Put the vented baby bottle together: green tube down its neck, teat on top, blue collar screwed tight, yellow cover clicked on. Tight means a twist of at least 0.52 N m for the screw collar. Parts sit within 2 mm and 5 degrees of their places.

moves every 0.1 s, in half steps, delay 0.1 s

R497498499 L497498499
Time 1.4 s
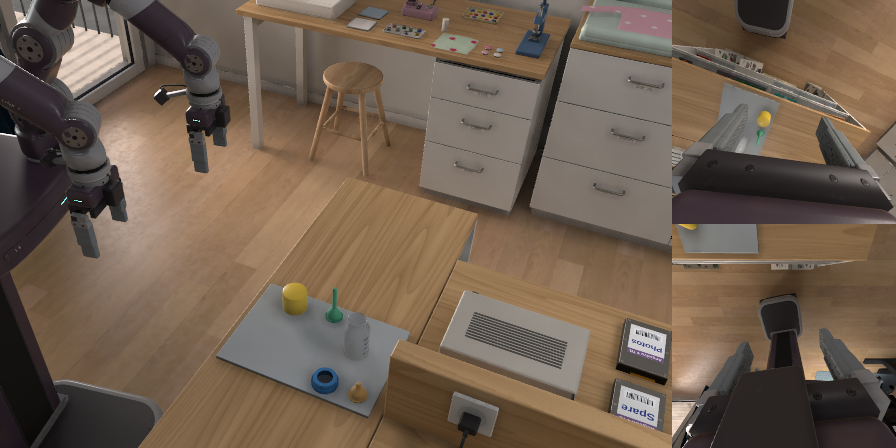C539 R401702489499600499476499403094e344605482 L439704557499600500524500597094e381609566

B502502499
B507508497
B513516494
B520523491
B527530489
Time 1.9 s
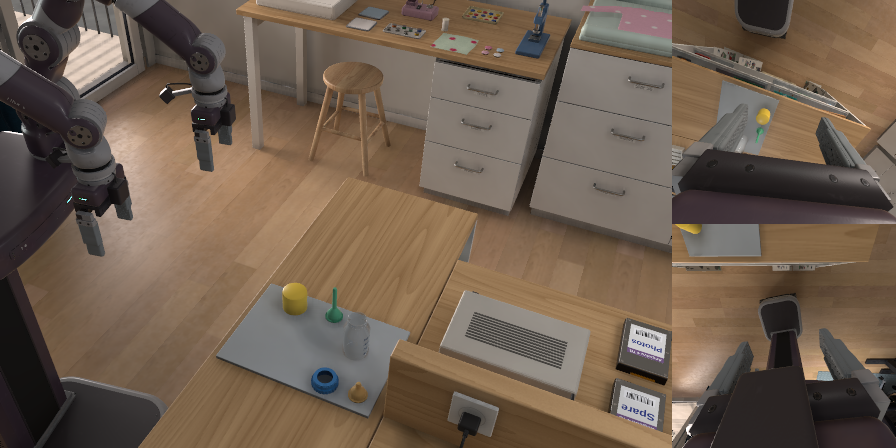C539 R404702491500600500475500403094e347605485 L443703558500600500525500597094e385609568

B532536486
B536541484
B539544483
B542547482
B544548481
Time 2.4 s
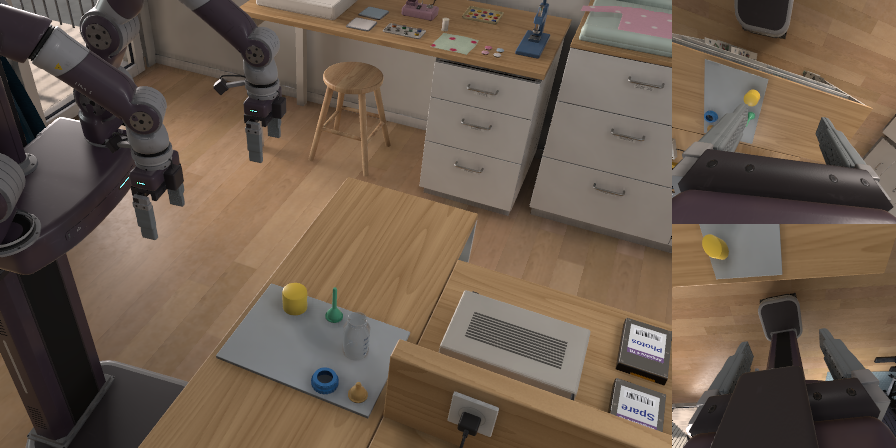C539 R427702503499600500469499405094e368605499 L470704568499600500531500595094e410609580

B544549481
B543549481
B541546482
B538542484
B534538485
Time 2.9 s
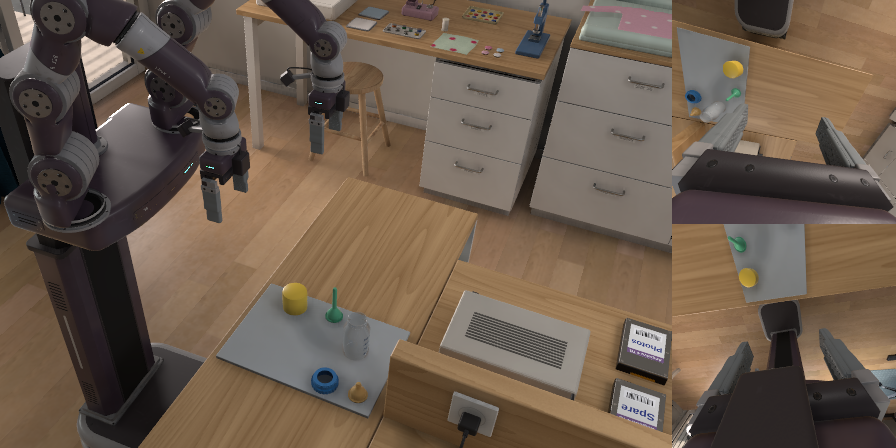C539 R456702516499600499463499407094e395605515 L503704577499600500537501593094e443609593

B528532487
B523526490
B517519493
B510512496
hold
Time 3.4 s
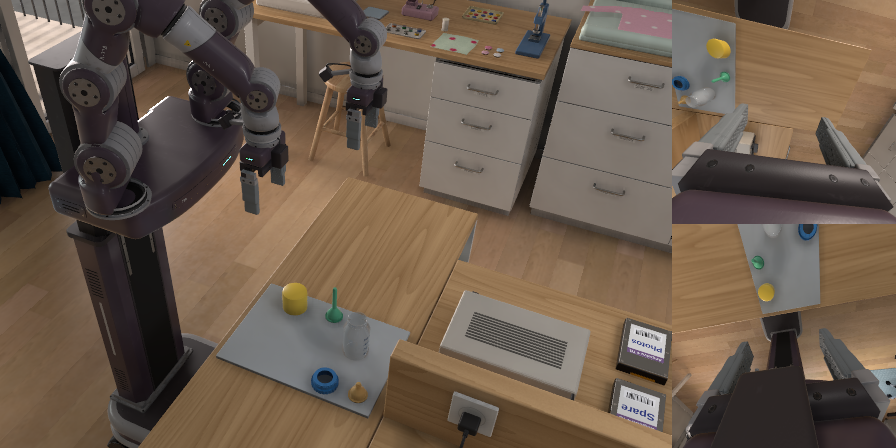C539 R471702521499600499459499409094e413605524 L521704580499600500541501591094e464609600

hold
hold
hold
hold
hold
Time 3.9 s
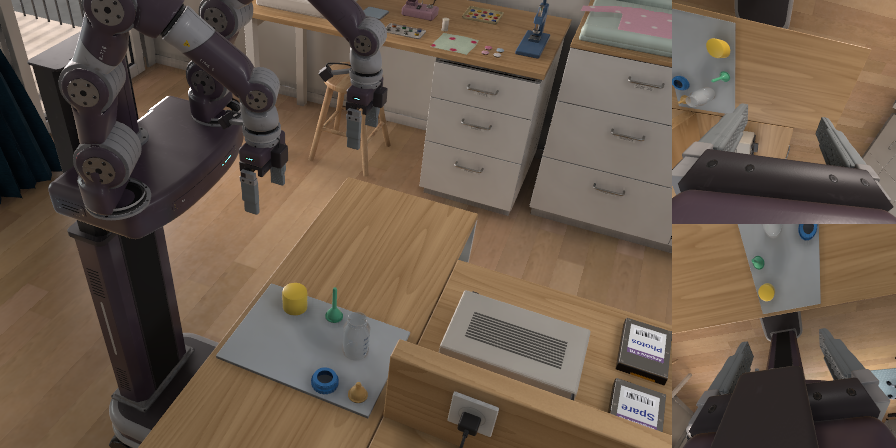C539 R471702521499600500459499409094e414605525 L520704580499600500541500591094e466609601

hold
hold
L497500499
R500500500 L505510497498498496500
R504504500502498499500 L519524497498498492496
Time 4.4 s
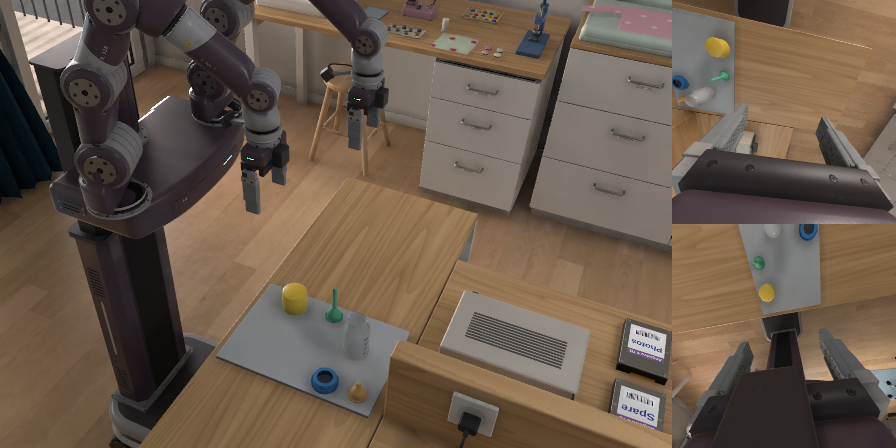C539 R471702521499600500459499409094e414605525 L521704580500600500541500591094e466609601

R507506501504496498500 L536548495496494484500
R509506500503496496496 L554568487492492477497
R512508498503496496500 L572580482488492468500
R515510499504494495497 L582578479486490462496
R512508501505494497500 L571558480487492464500
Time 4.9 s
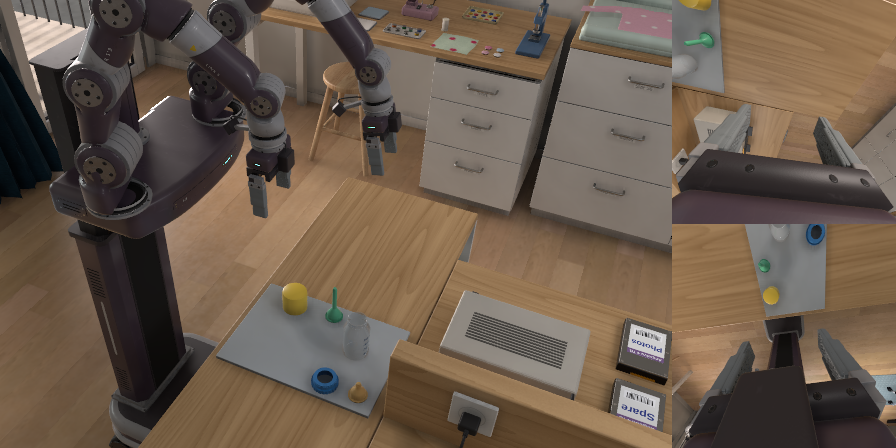C539 R474704521501600503462503407087e417606524 L536722577520598494535499594083e475616598

R509506500505496497500 L557536483488494470500
R507506501503496496500 L550526487488496473500
R509506500503496496496e506500499 L548524488489496474495e520536496
R510506502503496496500 L547518486489496474500
R509506500504496498500 L544510485489496474500
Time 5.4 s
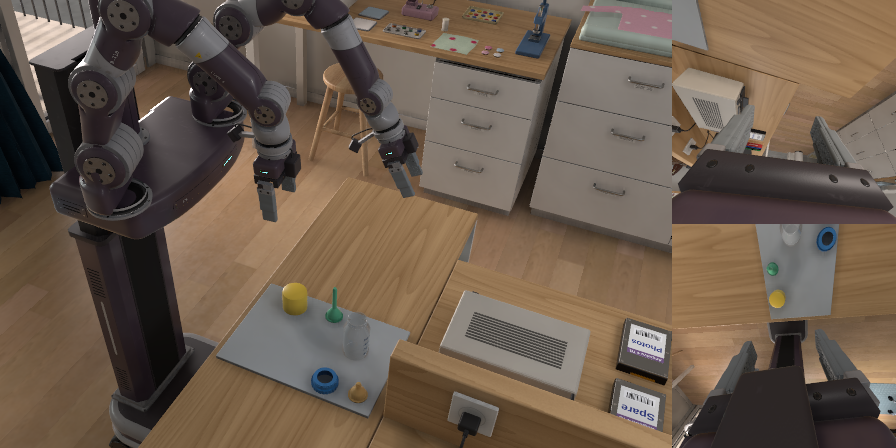C539 R478707521504600507467508406083e420607524 L552733573544588486529501596078e485625595

R507506501504496498500 L544506488490496473500
R504506500503498496500 L542506489490496473500
R506504499503498496500 L540508490490496476500
R507504501504496498497 L539506488490496476496
R507506501 L534498487490500476500
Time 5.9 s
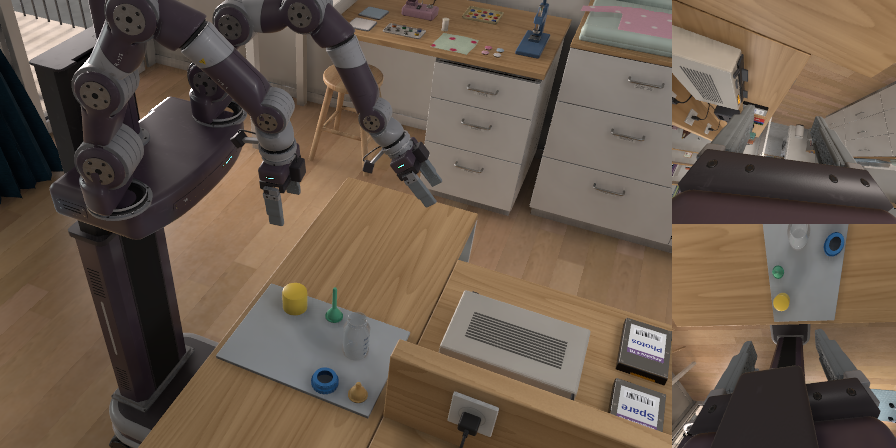C539 R481708521506599510470511405083e422608523 L564736570564574480526504596076e488635594

R506506499501498497500 L525492480490504478500
R506504499503496496500 L522488482490506478500
R504504500 L522488486492504477500
R504504500504498498500 L524488485492504477500
R507504501503498496500 L525490482490504478500
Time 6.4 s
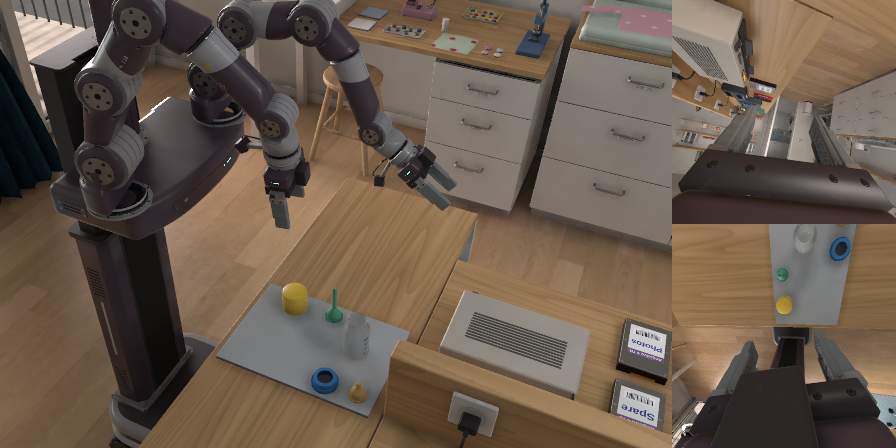C539 R483710521507599512473514405080e425609522 L572734565577558472530506595074e492641593

R511506499503496496497 L522482470488512473497
R518512500504492495500 L514468441485530458500
R522516499508490494495 L497460413480546450496
R524516498508492494500 L471466402476556454500
R524516498508492494497 L444490403480562467496
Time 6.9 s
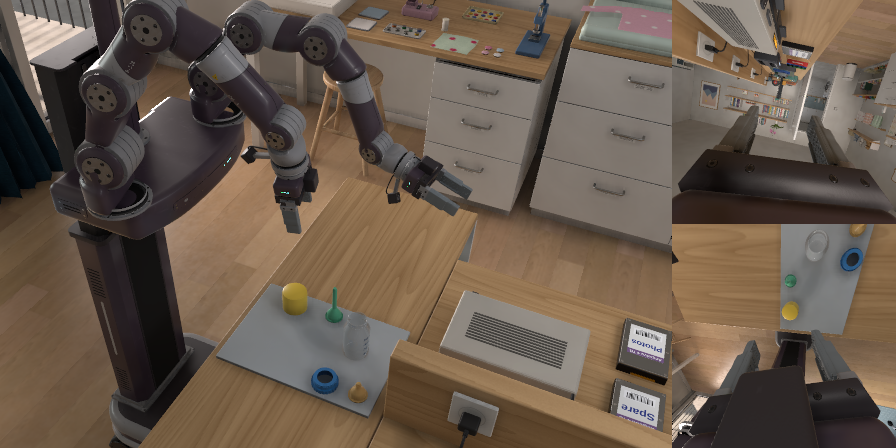C539 R488714521510598518480520404074e429611520 L576727550580524445556504583067e496651592

R523518501508490494500 L420530414493564483500
R523516501508490494497 L405560428503564494496
R524516498508490494500 L397572444511564499500
R524516498508492494496 L391576461514566501496
R522516499508492494500 L385578475517566502500
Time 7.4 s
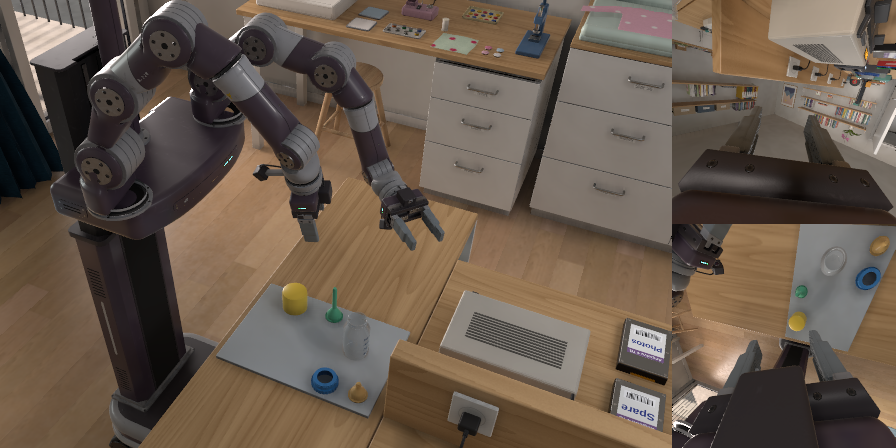C539 R496719521513595527490528405064e437616517 L553740529537517409593498538055e502666591

R521516500507492492500 L382578491521564500496
R518512500505492493500 L381574507521566498500
R513510500504494495497 L385568523521564498496
R510508502505496497500 L397562537522558499500
R507504501e509506495 L419548539521548500500e418572525
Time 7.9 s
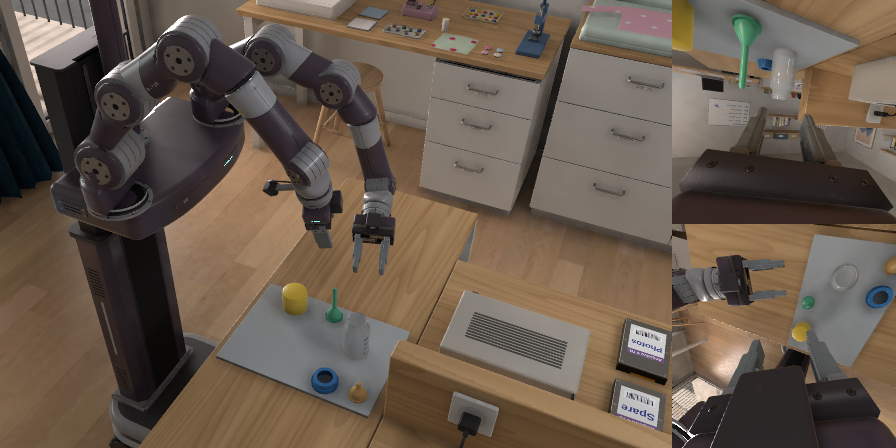C539 R501723521515593534498535406061e443621514 L521760529481534408598497479047e505676591

R504502500501498497500 L445532529516534500500
R503502501501498497500 L452518525513524500500
L479506511
hold
hold
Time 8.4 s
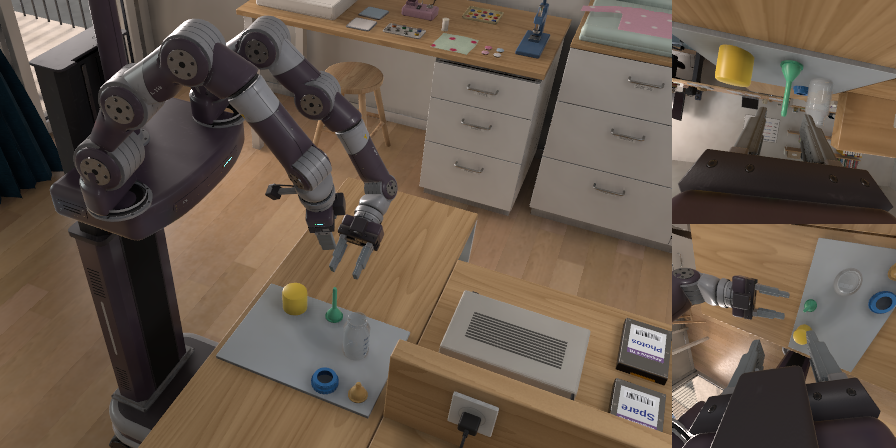C539 R503724521516592535500536407061e445622513 L510766535462542418591500458047e494685594

hold
hold
hold
R494496501 L496496500
hold
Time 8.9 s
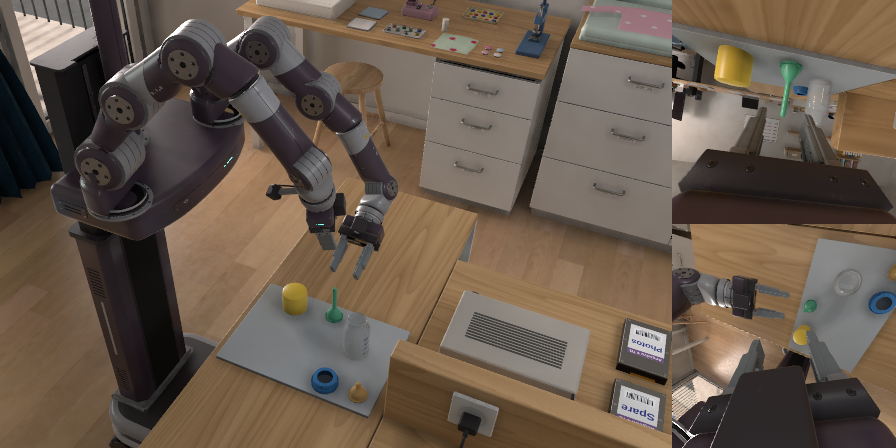C539 R503724521516592535500536407061e445622513 L511766535462542418591500458047e494686594

L497496499
hold
L498498501
hold
L495504496
L493510488500502500493
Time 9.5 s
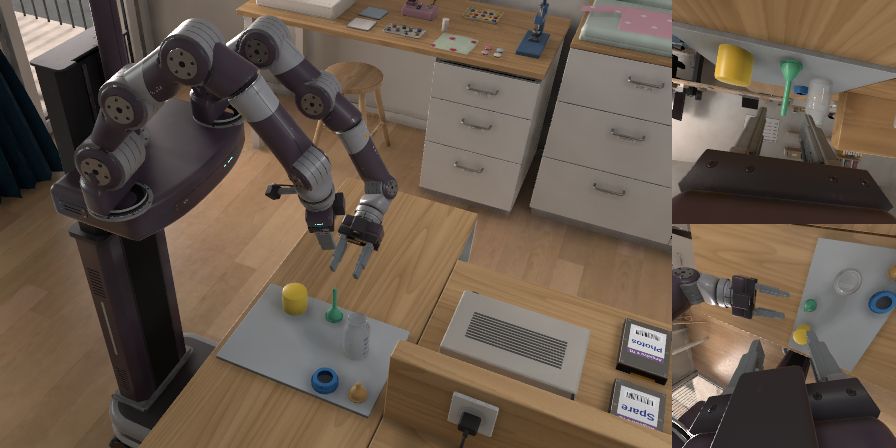C539 R502724521516592535500536407061e444622513 L511766534462542418591500458047e494685594

L488518473
R497498499 L479524457499500498491
L476524454
L477522458500498500494
L482516466
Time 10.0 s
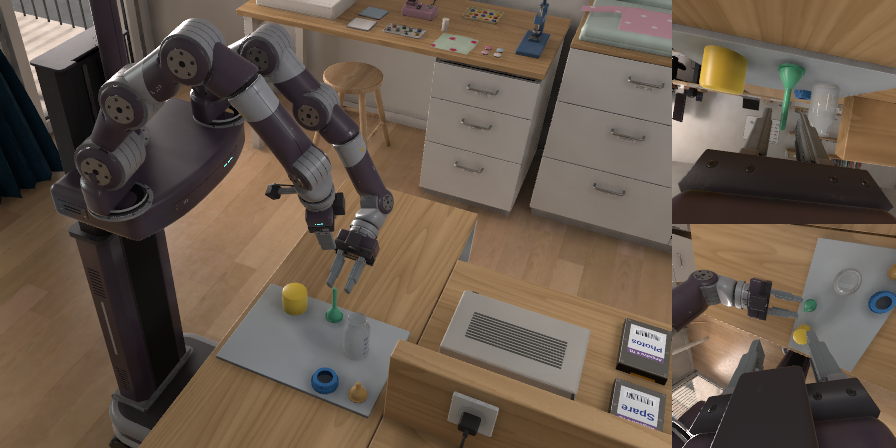C539 R502724521516592535500536407061e444622513 L507772526461542418590500457033e493690588

L486510478
L492504489
hold
hold
L498498501500500500489
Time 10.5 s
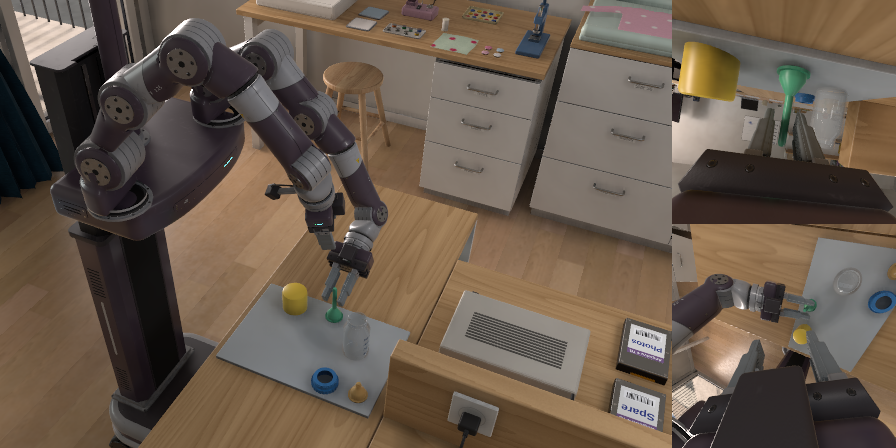C539 R502724521516592535500536407061e444622513 L504774520462542418591500458027e492693585

hold
hold
hold
L498498501499500498483
hold
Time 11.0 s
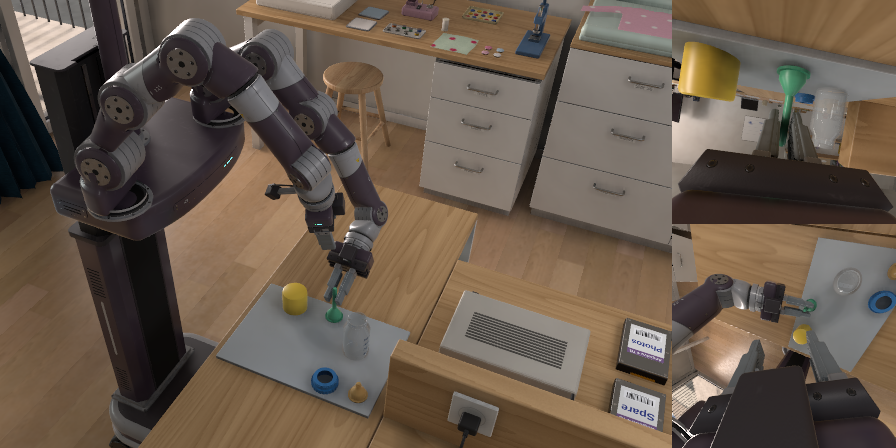C539 R502724521516592535500536407061e444622513 L504774520462542418591500458016e492693585

hold
hold
L498486501
L498472501498502496500
L499460503485512476500
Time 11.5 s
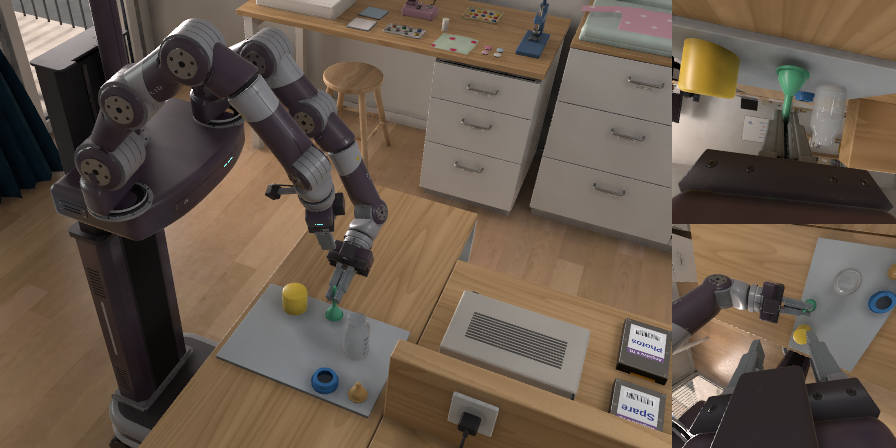C539 R502724521516592535500536407061e444622513 L504773520462542418591499458008e491692585

L500456504468520453500
Re502500499 L500460504458524438500e483496518
Re502498499 L501464506453528430500e481506519
Re502498499 L499470507452530428500e486512516
Re502498499 L499474507452530426500e490518515
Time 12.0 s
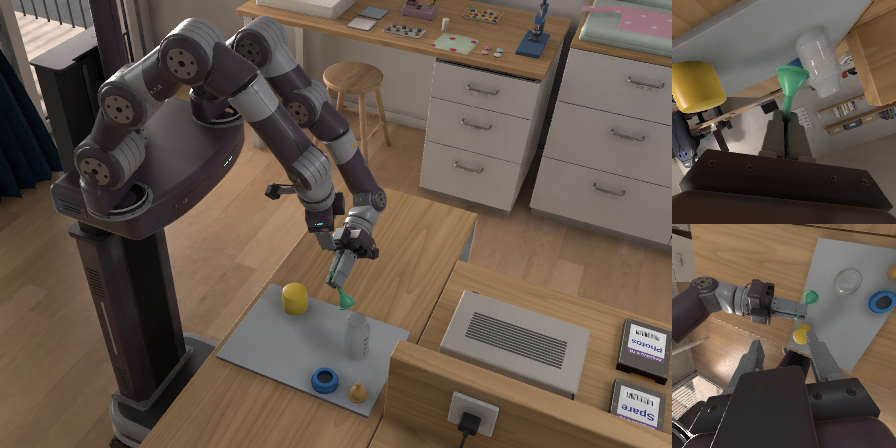C539 R502724521516592535500536407061e444622513 L505762522464533413564440451008e488688589

L499476507452528426500e503512510
L498476508452528426500
L498478508453526425500e506510506
L498478510452520423500e506506506
L500478509451514424500e504504507
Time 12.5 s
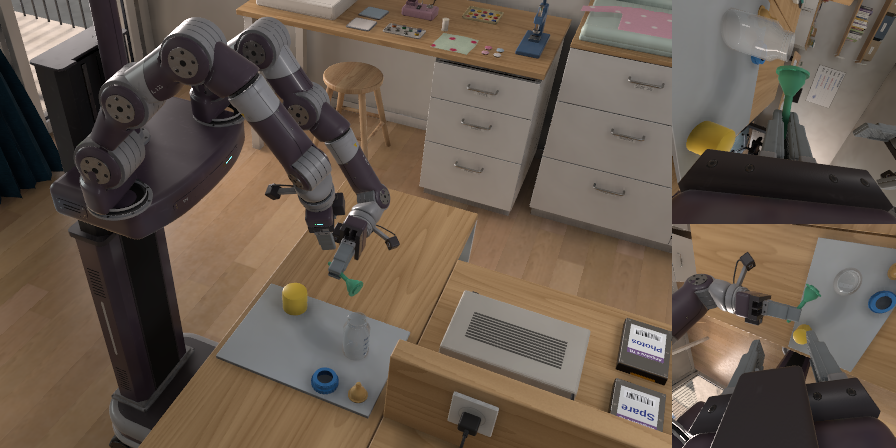C539 R502724521516592535500536407061e445622513 L505756524461521410492402481008e487690592

L501478506451510424500e499508507
L499480507451510422500e503506505
L498478508451510422500e505508504
L498478508450508423500e505512504
Re500502500 L500478509451508424500e508512502
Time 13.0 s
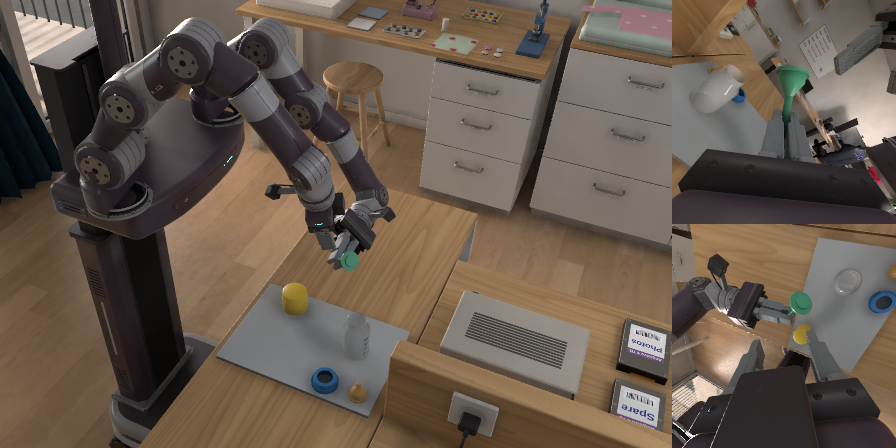C539 R502724521516592535500536407061e445622513 L505750526462507408427437525008e488691593

Re502498499 L499480507457508432500e508512502
L497484506464506445500e509508500
L497488506473504458500e509504500
Re502500499 L497492504481504469500e504506500
L496494502489502483500
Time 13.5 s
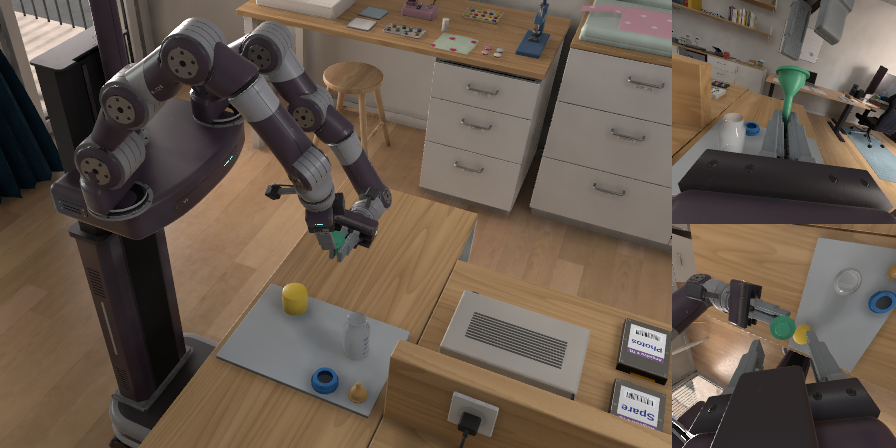C539 R502724521516592535500536407061e445622513 L506746528459497409409495542008e490693594

L498496501
hold
hold
R500504504
R503512510500500500495
R506522515
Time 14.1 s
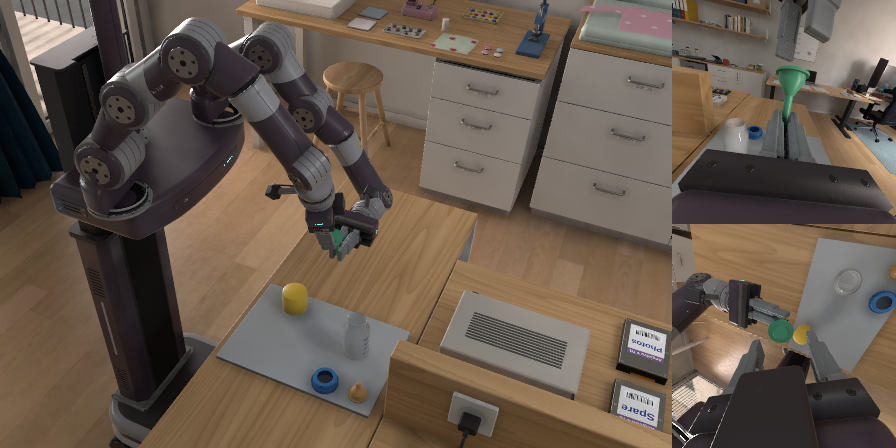C539 R503724522516592535500536407061e445622513 L506746528458496409409500542008e490694594

R508530519499500498500
R506526515
R502518508
hold
hold
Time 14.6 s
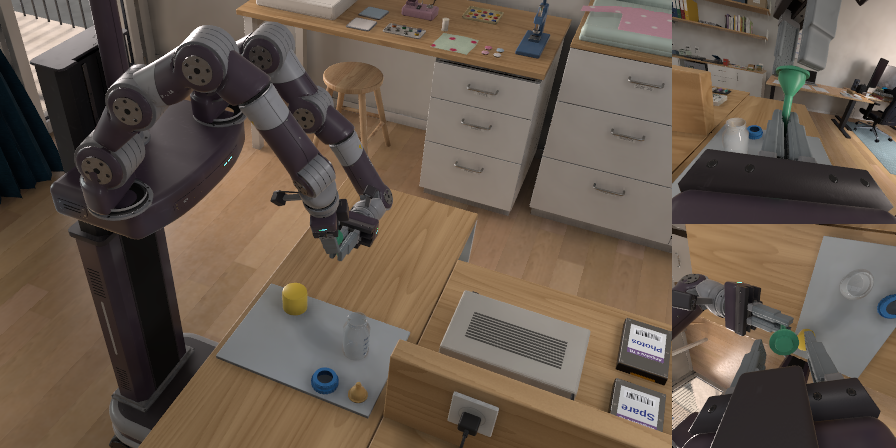C539 R505731525517592535500536407056e449626514 L506746528458496409409500542008e490694594

hold
R498498501500500500491
hold
hold
hold
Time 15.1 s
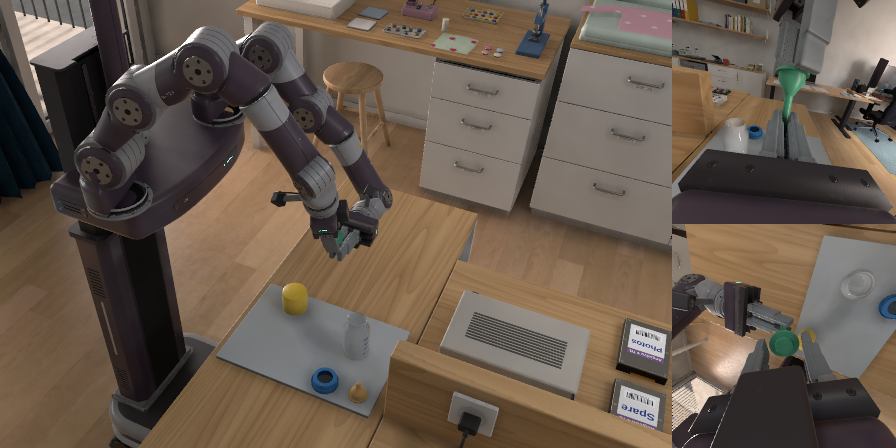C539 R505731526517592535500536407047e449626515 L506746528458496409409500542008e490694594

R497498499500500500460
R497498499500500500460
R498498501500500500490
R498498501499500498490
R498498501499500498490
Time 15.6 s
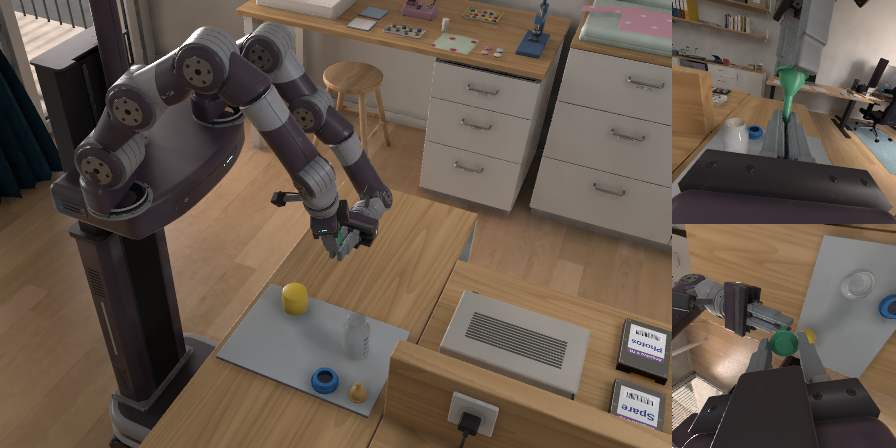C539 R505731525516592535500536407039e450626515 L506746528458496409409500542008e490694594

hold
hold
R497500499
hold
hold
hold
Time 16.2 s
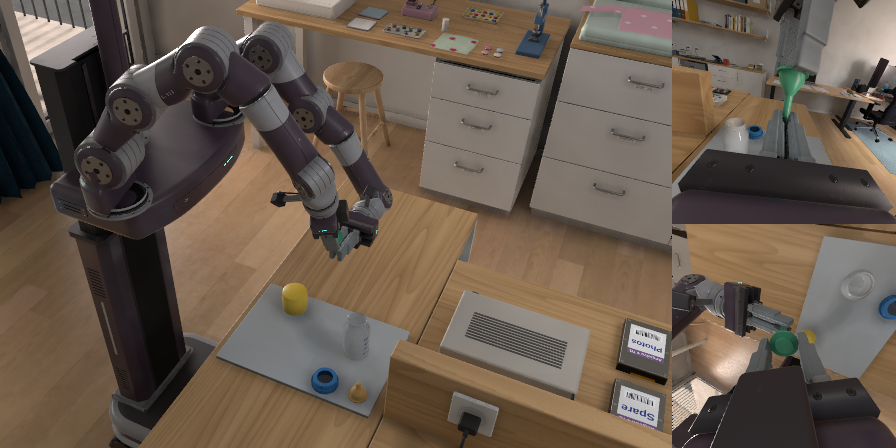C539 R505731526517592535501536407038e449626515 L506746528458496409409500542008e490694594

hold
hold
hold
R500500500
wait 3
L496498500500500500522
hold
hold
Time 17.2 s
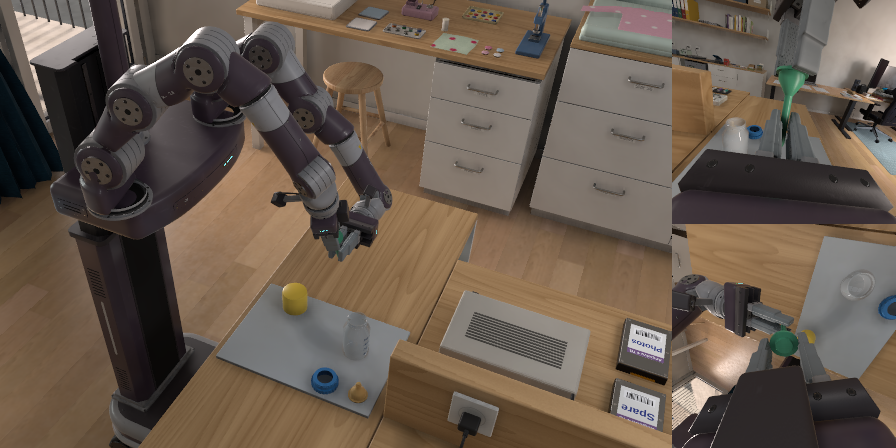C539 R505731525517592535501536407038e450626514 L505746528458496409409499542028e490694594

hold
L498498501499500498520
hold
hold
hold
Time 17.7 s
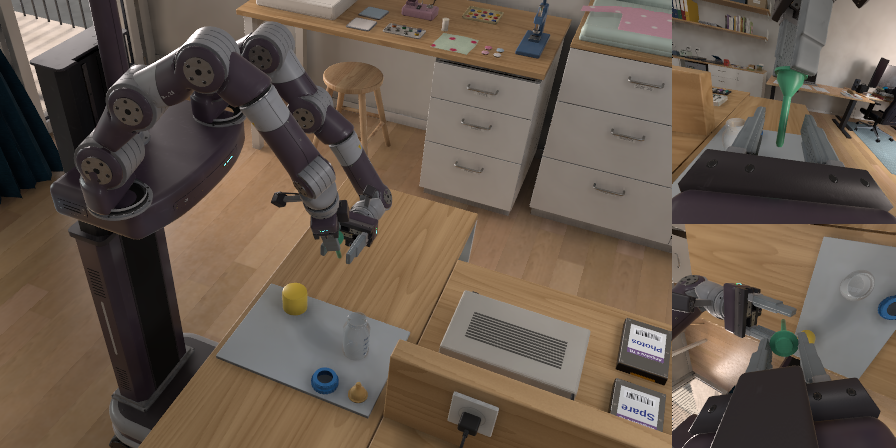C539 R505732525517592535501535406038e450626515 L505746528458496409409500542050e490694594

R500498496498502501500 L501498506500500500504
R506502486495504503500 L508498519
R514508470489506508500 L517500536500500500510
R523512454483510511500 L526504554502500499500
R530514441479512511500 L530514536508492498507
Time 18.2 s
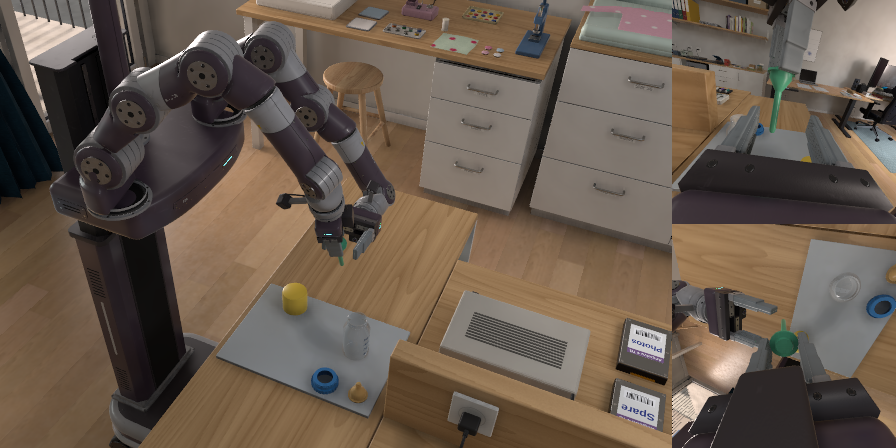C539 R507733520514595529496529405038e451627514 L508746534458496409409500542064e491695597

R531516436476512515500 L531530490516482496500
R531516431474514516500 L526540452520476494503
R530516432475514513500 L520542431521472493500
R524512444479510511500 L516542424524472494503
R514508463483508507500 L512540425522472495500
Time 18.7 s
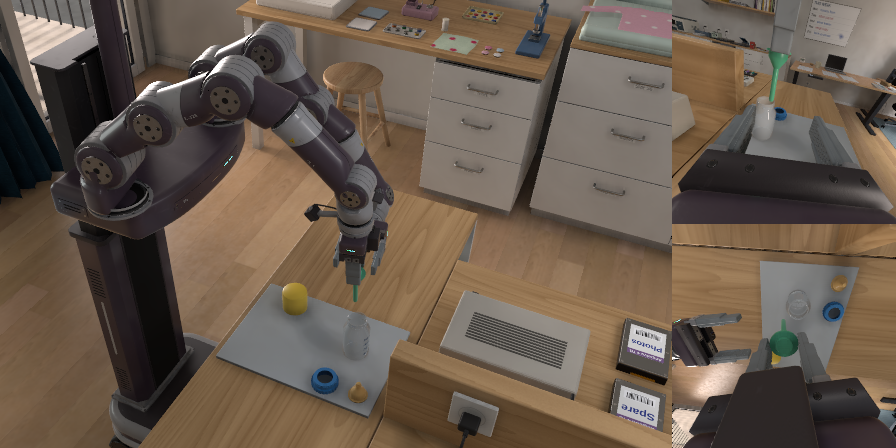C539 R517738503502600506481507402038e460637511 L516756526476513404403499524077e490694596

R508504480490504503500 L510532438518476495500
L507522458513484495500
L503514476509490495500
hold
hold
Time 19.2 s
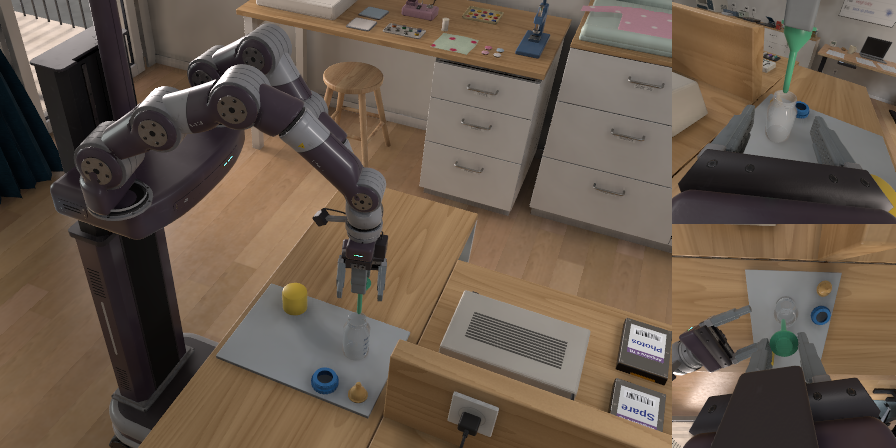C539 R518738499500600500479500402038e462641511 L519763513492526404400500509077e486694588

L497498499
R497498499
hold
L497500499
R498502501 L498506492
R496508500 L497516486
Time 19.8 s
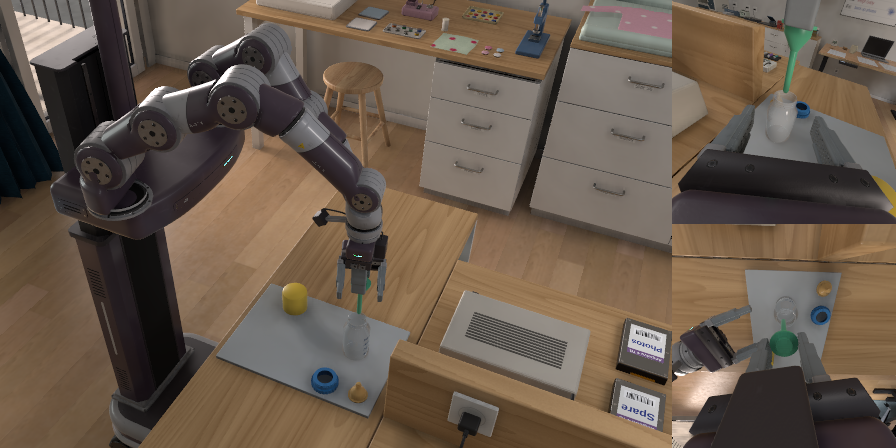C539 R518738498500600500479500402038e462641511 L519764513492526404400500508077e486693587

R495518498498500501500 L496532471
R494528497e506512499 L495544457500498500500e506544469
R495538496e513524495 L494548451e504550466
R495546496e509520495 L493546449500498500497e498552467
R495548498e514530497 L492538447500498500497e498548467
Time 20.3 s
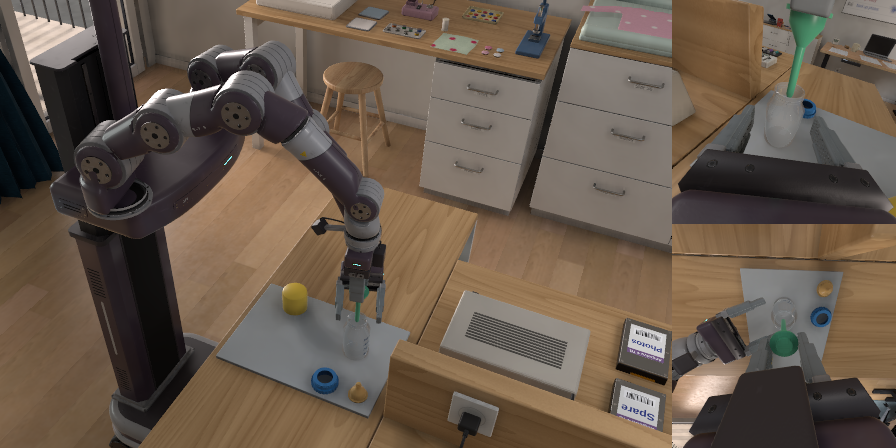C539 R518745498499600500479500402038e464644510 L518773504492526404400500508077e487704581

R496546500e514534497 L492528450e500536466
R498540501e512532498 L493518461e498524474
R498530501 L497506472500498500492
R496520502
R496512502 L497498499
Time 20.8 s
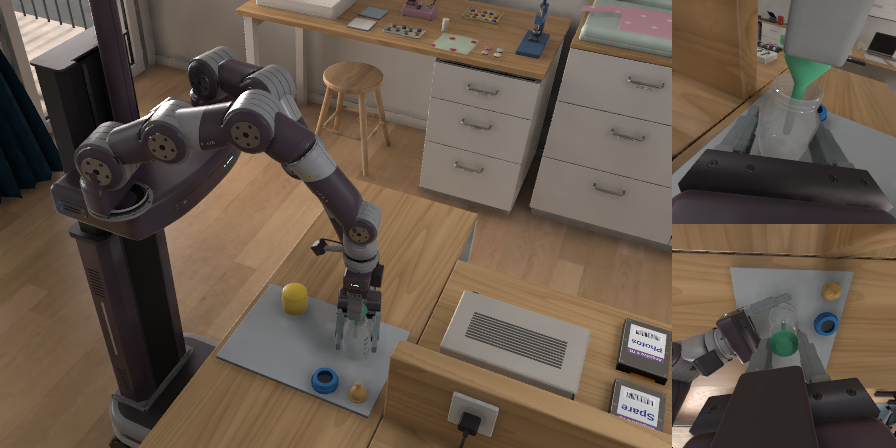C539 R517757497499600500479500402038e468652509 L517781491492526404400499508066e486713574

hold
hold
hold
L498498501500500500460
L498498501500500500460
